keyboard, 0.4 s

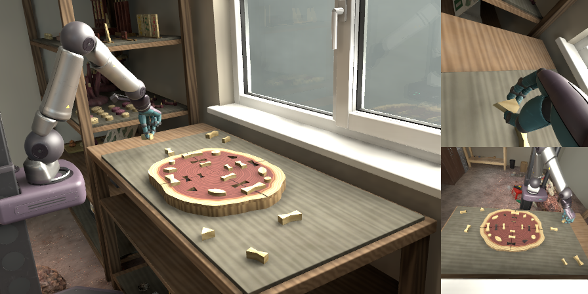R -323 489 1700, 0 100 0, 21 0 98, 18, tips 15 31 124, 24 63 125, 6 64 125, -10 41 57, -22 42 51. Base. Camera 582, -2 31 95, 100 6 0

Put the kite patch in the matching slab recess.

> d81 s42 e10 x15
